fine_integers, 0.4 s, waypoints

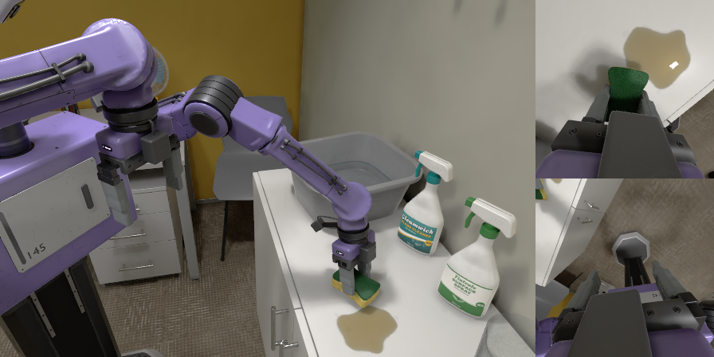R 357 35 378, 0 0 -100, 0 -100 0, 94. L 613 346 44, 20 -5 -98, -27 -96 0, 50. Camera 755 -267 712, -44 71 -54, 85 52 0
35735,3468,37782,-31409,3,0,9400,61322,34649,4433,30689,-4201,3294,5010

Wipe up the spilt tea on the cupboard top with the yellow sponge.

35691,3485,37801,-31406,0,2,9400,63788,33118,2093,31046,-1828,3533,4537
